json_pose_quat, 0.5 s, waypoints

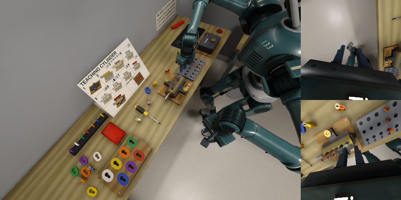R 437 -13 145, 0 0 -100, -71 -70 0, 21. L 351 421 216, 0 0 -100, 50 -86 0, 36. Base. Camera 556 572 823, 9 -46 -88, -100 -7 -7
{"right": {"position": [0.437, -0.013, 0.145], "rotation": [0.000, -0.922, 0.386, -0.002], "gripper": 0.021}, "left": {"position": [0.351, 0.421, 0.216], "rotation": [0.001, -0.965, -0.261, 0.001], "gripper": 0.036}, "base": [0.000, 0.000, 0.000]}

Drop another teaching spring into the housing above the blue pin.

{"right": {"position": [0.356, -0.148, 0.130], "rotation": [-0.001, -0.922, 0.386, 0.000]}}
